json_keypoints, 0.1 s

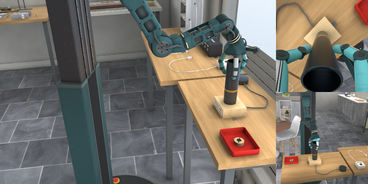R 527 176 996, 0 1 -100, -84 -54 -1, 55, tips 0 -35 153, 31 18 153, -31 18 153. Base. Camera 366 -1100 1579, -18 86 -47, 98 18 -5
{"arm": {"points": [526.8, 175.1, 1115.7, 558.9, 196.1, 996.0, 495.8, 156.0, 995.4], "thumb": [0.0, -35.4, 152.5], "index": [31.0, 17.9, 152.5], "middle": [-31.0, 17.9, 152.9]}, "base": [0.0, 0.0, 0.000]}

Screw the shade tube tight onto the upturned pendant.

{"arm": {"points": [526.7, 177.1, 1115.5, 551.7, 205.7, 995.4, 501.8, 147.6, 995.6], "thumb": [0.0, -36.0, 152.3], "index": [31.4, 17.6, 152.2], "middle": [-31.7, 18.2, 152.7]}}
